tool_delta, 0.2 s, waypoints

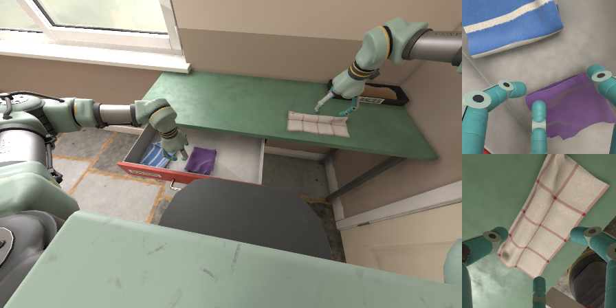R 383 394 484, 4 98 20, -17 21 -96, 84, tips 0 -49 147, 43 25 147, -43 25 147. L -214 556 359, 0 100 0, 16 0 99, 56, tips 0 70 146, 23 -13 147, -10 -6 147. Base. Head 10 56. Camera 1244, 0 83 55, 100 0 0

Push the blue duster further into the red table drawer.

R500500500500500500501t500500500i500500500m500500500 L536498499500500516500i500500500m500500500 B500500500
